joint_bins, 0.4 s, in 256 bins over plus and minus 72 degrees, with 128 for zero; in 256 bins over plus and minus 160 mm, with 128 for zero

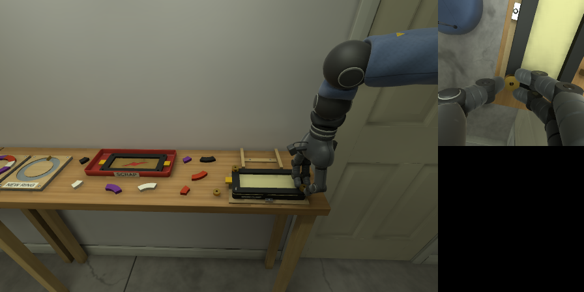R joints 124 47 -117 127 -75 17 157, 606 -245 948, -1 1 -100, 99 17 -1, 12, tips 0 -21 176, 15 15 178, -15 14 178. Torso joints 581. Base. Head 2 35. Camera 144 -3 1413, 82 3 -58, 3 -100 0

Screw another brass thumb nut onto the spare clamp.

132 126 122 128 133 129 111 36 128 122 129 128 134 129 128 134 129 128 128 128 128 128 128
